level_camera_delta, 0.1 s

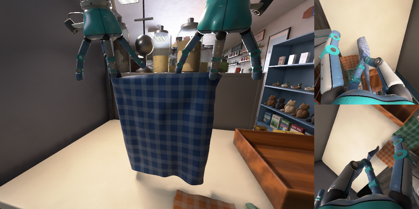R 120 -1 271, 9 93 37, -39 37 -84, 0, tips 0 -4 124, 76 0 122, 0 3 127, -76 0 122. L -115 -4 330, 7 97 23, -44 -18 88, 0, tips 0 -1 122, 75 0 122, 0 -8 126, -83 0 119. Base. Head 14 14. Camera 321, 0 25 97, 100 0 0

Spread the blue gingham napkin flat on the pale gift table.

R500499500500503501500t500517490m500472483r500500500 L500501500497488498500t500487491i501500500m500527482r499500499 B500500500
